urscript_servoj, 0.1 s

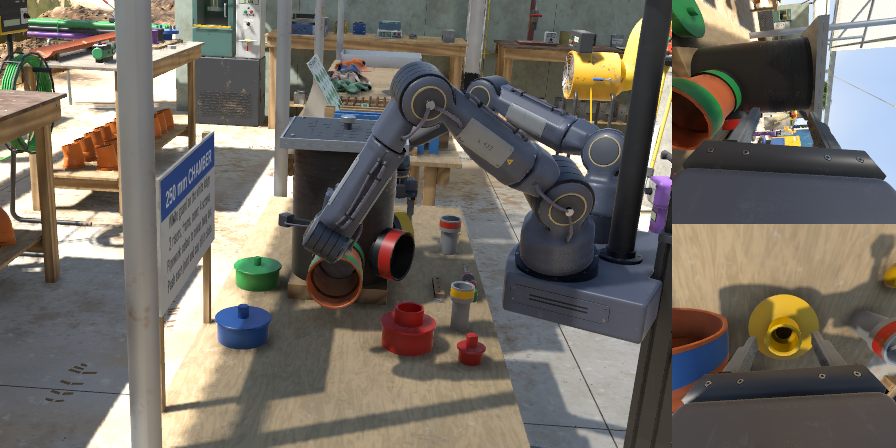R joints 2 72 -22 48 1 58 38, 645 -296 755, 0 0 -100, -74 -68 0, 78. L joints 36 44 -7 96 72 88 -71, 495 274 954, 45 -89 0, -15 -8 99, 69. Torso joints 496. Base. Camera -325 1644 1420, 49 -82 -30, -85 -52 4
servoj([0.0426, 1.2502, -0.3848, 0.8346, 0.0190, 1.0198, 0.6607]) # right
rq_move(75) # right
servoj([0.6220, 0.7672, -0.1249, 1.6684, 1.2642, 1.5316, -1.2376]) # left
rq_move(94) # left
set_torso([0.496])
set_base([0.000, 0.000, 0.0000])

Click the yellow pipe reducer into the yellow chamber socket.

servoj([0.0599, 1.2937, -0.3808, 0.8145, 0.0214, 0.9902, 0.6589]) # right
set_base([0.000, 0.000, 0.0005])
